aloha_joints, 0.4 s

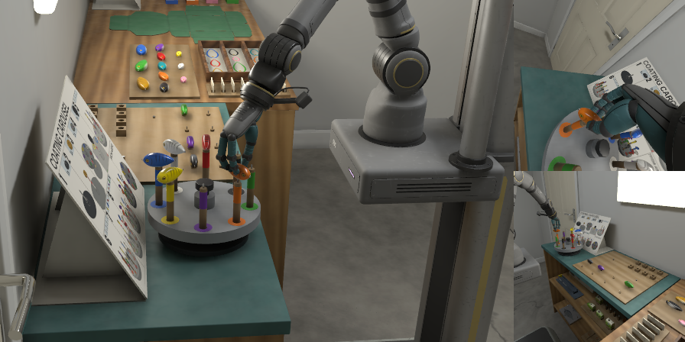R joints 0 16 36 114 -26 17 20, 439 270 180, -1 1 -100, 82 57 0, 12, tips 13 25 104, 20 50 106, 5 50 105. Torso joints 582. Base. Camera 619 1561 785, -15 -89 -43, -99 14 5
[-0.002, 0.277, 0.635, 1.993, -0.451, 0.302, 0.354, 0.15, 0.013, 0.025, 0.104, 0.020, 0.050, 0.106, 0.005, 0.050, 0.105, 0.582, 0.000, 0.000, 0.000]

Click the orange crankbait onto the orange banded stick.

[-0.042, 0.289, 0.594, 2.004, -0.489, 0.278, 0.398, 0.00, 0.013, 0.031, 0.103, 0.019, 0.046, 0.105, 0.005, 0.049, 0.104, 0.582, 0.000, 0.000, 0.000]
